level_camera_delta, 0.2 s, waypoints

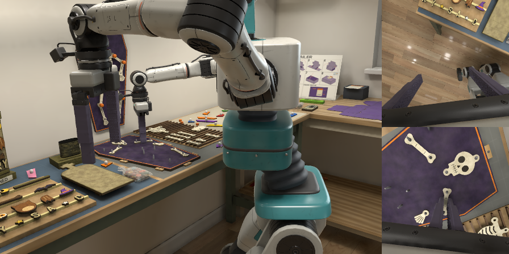R -219 456 1481, 0 100 0, -26 0 97, 10. L -196 241 743, 0 100 0, 18 0 98, 128. Base. Camera 478, -1 27 96, 100 4 0

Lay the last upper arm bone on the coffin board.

R500500500500500500510 B500500500
